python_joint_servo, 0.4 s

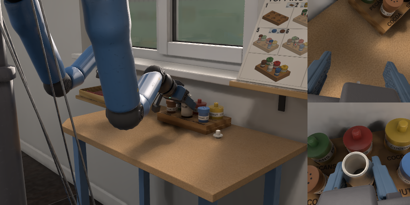R joints -32 14 90 -29 -59 37, 629 18 85, 80 1 -60, 0 -100 -1, 43. L joints 23 19 97 38 -103 -64, 580 279 121, 36 -50 -79, -82 -58 0, 88. Torso joints 620. Base. Camera -406 -889 447, 66 70 -25, 73 -69 -1
right.servo_j([-0.559, 0.236, 1.577, -0.508, -1.031, 0.641])
right.gripper.move(0.043)
left.servo_j([0.395, 0.331, 1.689, 0.662, -1.789, -1.125])
left.gripper.move(0.088)
torso.move(0.620)
base.move(0.000, 0.000, 0.000)

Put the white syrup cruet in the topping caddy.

right.servo_j([-0.559, 0.235, 1.549, -0.517, -1.005, 0.658])
right.gripper.move(0.039)
